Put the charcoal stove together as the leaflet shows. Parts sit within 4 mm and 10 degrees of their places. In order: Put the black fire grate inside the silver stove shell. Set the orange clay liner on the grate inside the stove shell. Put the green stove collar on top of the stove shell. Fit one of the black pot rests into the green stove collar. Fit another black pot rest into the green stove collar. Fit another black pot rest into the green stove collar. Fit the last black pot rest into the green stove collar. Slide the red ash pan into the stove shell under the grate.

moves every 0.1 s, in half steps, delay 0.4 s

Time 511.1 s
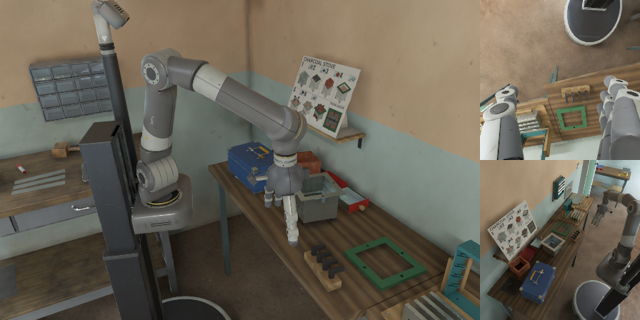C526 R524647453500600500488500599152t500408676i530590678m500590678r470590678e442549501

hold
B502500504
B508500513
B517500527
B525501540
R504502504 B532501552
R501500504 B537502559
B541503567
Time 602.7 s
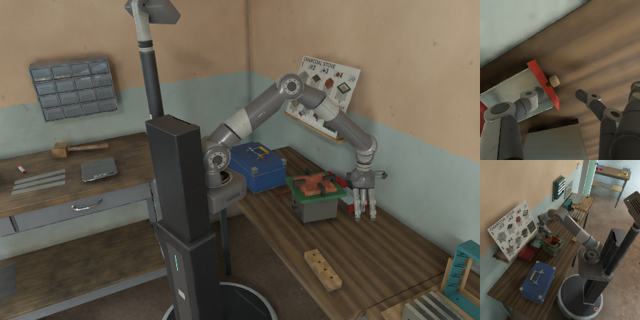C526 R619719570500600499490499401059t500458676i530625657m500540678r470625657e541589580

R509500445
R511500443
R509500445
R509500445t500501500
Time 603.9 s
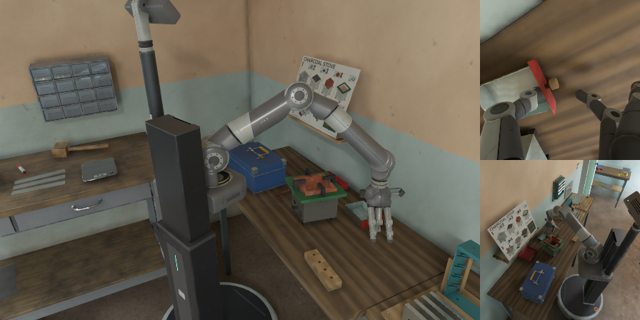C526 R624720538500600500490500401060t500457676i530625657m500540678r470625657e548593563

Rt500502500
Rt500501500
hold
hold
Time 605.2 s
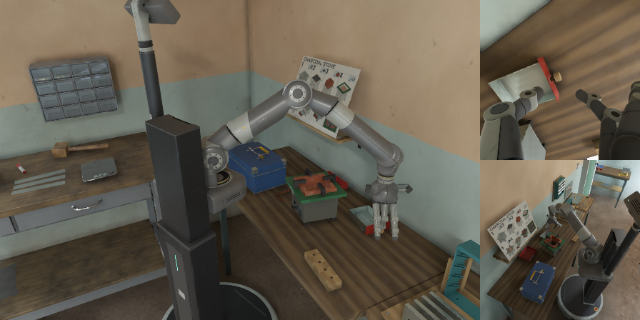C526 R625710532498600500484500401062t500456676i530625657m500542678r470625657e547590560

R502498521519562524500
R500504520523560522500
R499506518526560520500
R499512516526556514500
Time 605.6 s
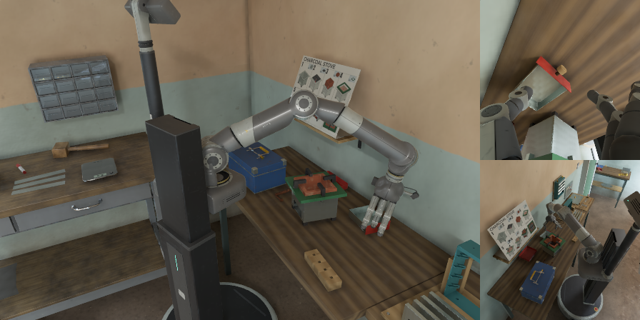C526 R626708536481597512445500417108t500434676i530625657m500565678r470625657e552600559

R499516513523548508500
R500518508517534506500
R500518506511522503500
R500514503
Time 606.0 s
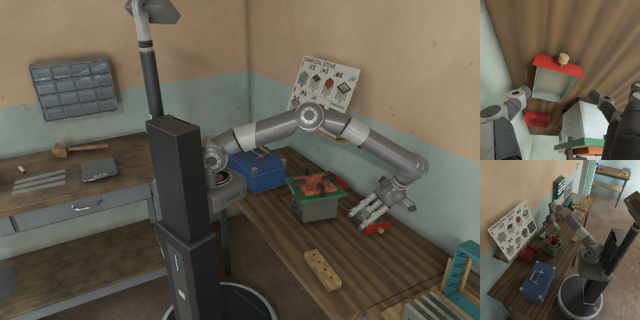C526 R626709541478590538413499451111t500432676i530625657m500566678r470625657e556609551

hold
R500500500500500500500
hold
R499502499
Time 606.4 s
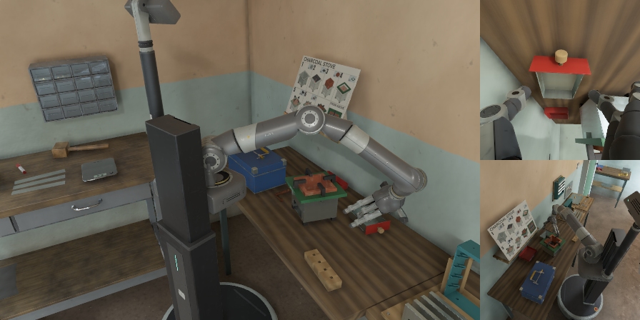C526 R626712543485584552404500472112t500432676i530625657m500566678r470625657e557610547

R499514499
R497528500503500500500
R500534500
R500532500
R499526501
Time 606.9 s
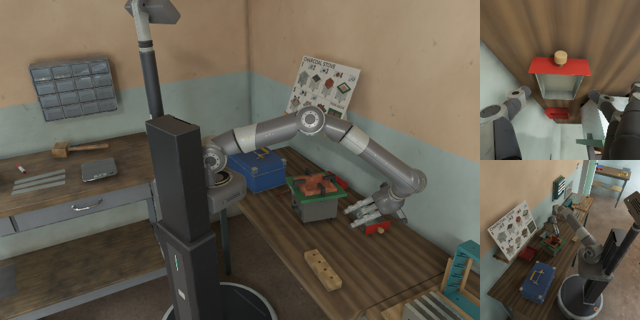C526 R626713543485584552404500473112t500432676i530625657m500566678r470625657e557611547

R500520500t500507500m500496500
R500512500t500515500m500488500
R500504500t500513500m500488500
R500500500t500501500m500496500
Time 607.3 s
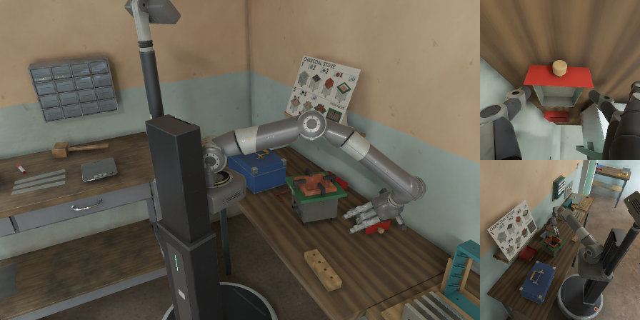C526 R626720543485583553404500472112t500432676i530625657m500566678r470625657e558615545

Rt500500501i500498502m500492500r500498502
Rt500511500i500493506m500475498r500494505
Rt500524498m500460494r500493506
Rt500525498i500493506r500492506
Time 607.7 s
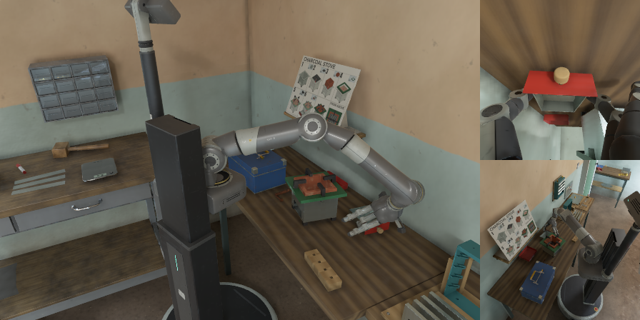C526 R626723543485583553404500473094t500441676i530625657m500558678r470625657e559617545

Rt500532496i500492506m500458491r500492506
Ri500492506r500492506
R500496500i500492506r500492505
R500484500i500492505r500492505
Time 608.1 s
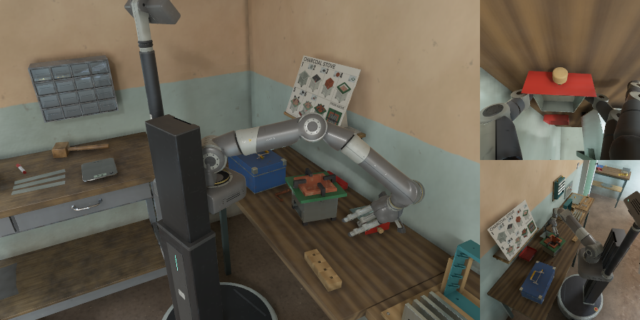C526 R626723543485583553404500473091t500440676i530620661m500554678r470620661e559617545

R500468500t500530496m500457491r500492505
R499446501i500497502r500492505
R499426501i500496502r500492505
R500402500
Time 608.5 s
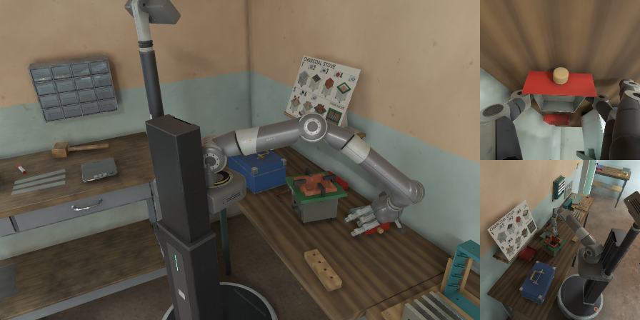C526 R626722543485583553404500473090t500441676i530611668m500554678r470611667e559617545

R499386499
R499378499i500497501
R500378500i500496502
R500376500
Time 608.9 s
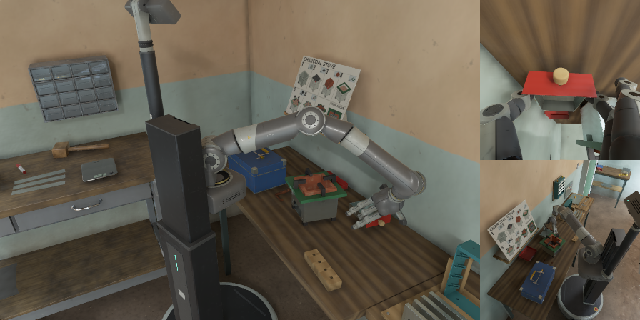C526 R626712543486584553404501473090t500441676i530606671m500554678r470602673e556610546

R500378500i500496502
R500390500
R500408500
R500434500
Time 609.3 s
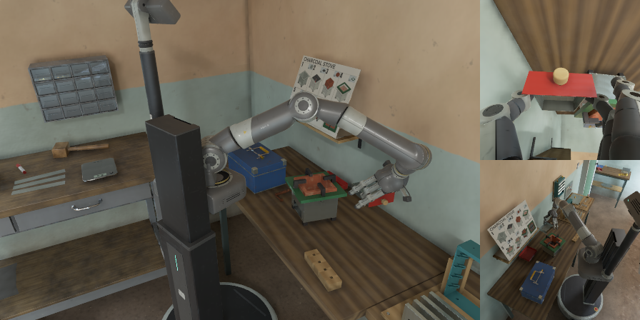C526 R626686543486584553404501473090t500441676i530600674m500554678r470599675e551597547

R500458500i500498500
R500480500
R500494500
hold
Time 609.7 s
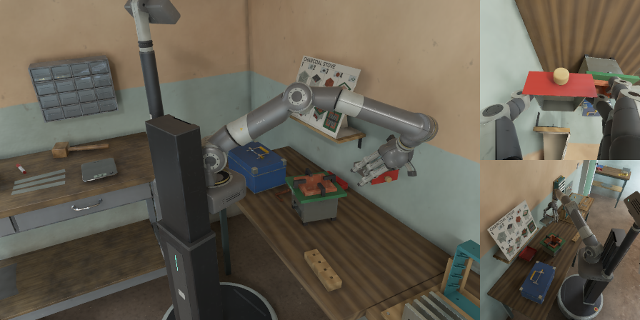C526 R626662543486584553404501473090t500441676i530597676m500555678r470599675e546589546

hold
hold
hold
hold
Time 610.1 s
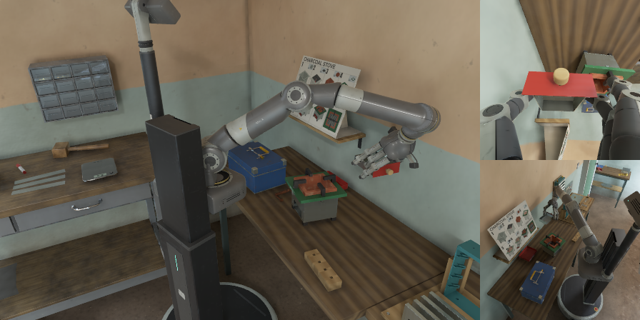C526 R626656543485584553404500473090t500441676i530595676m500555678r470599675e545588545

R499500501
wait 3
B498500502
B492500507
B484500515
B475499524
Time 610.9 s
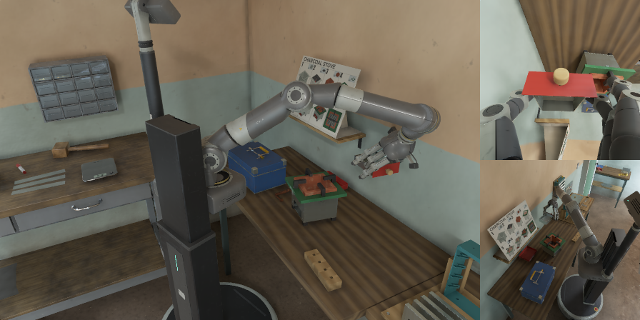C526 R626656543485584553404500473090t500441676i530595676m500555678r470599675e545588545

R497496500 B466499532
B459499537
B452498543
R500498500 B446498550
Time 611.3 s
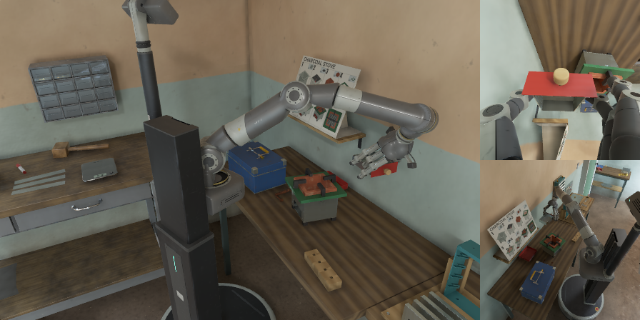C526 R623656545484584553404500470090t500441676i530595676m500555678r470599675e543588545

R497498503 B441497554
B438497558
R499498501500498500500 B434496561
B432496562
